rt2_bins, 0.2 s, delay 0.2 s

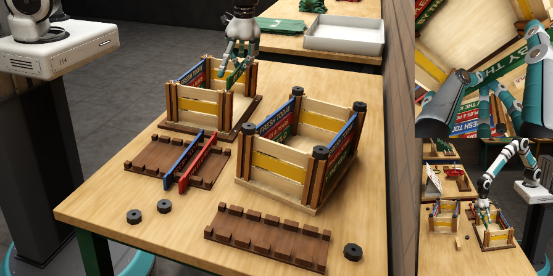R 556 281 178, -1 2 -100, 100 0 -1, 4, tips 0 -9 146, 92 -30 144, 6 9 146, -6 9 146, -97 -31 142. Base. Camera 866 -762 558, -32 80 -51, 93 38 0

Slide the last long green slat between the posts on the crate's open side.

0 128 128 125 126 128 128 247 128 128 128 128 128 128 128 128 128 128 128 128 128 128 128 128 128 128
